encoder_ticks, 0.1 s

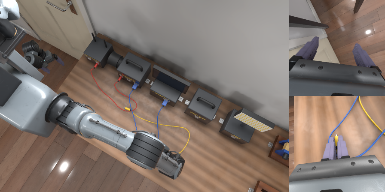R joints -6 123 -83 106 20 65 -155, 113 -520 898, 9 76 -64, 99 -11 0, 11. L joints -28 -8 -1 134 40 -108 11, 253 206 757, 4 -33 -94, -79 57 -23, 94. Torso joints 447. Base. Camera 22 -574 2110, 24 15 -96, 50 -87 -1
1975,3443,1106,3251,2274,2789,280,11,1727,1957,2037,3571,2502,816,2175,94,447,0,0,2048

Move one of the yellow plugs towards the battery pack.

1997,3484,1090,3268,2285,2813,298,0,1727,1957,2036,3571,2502,817,2175,94,447,0,0,2048
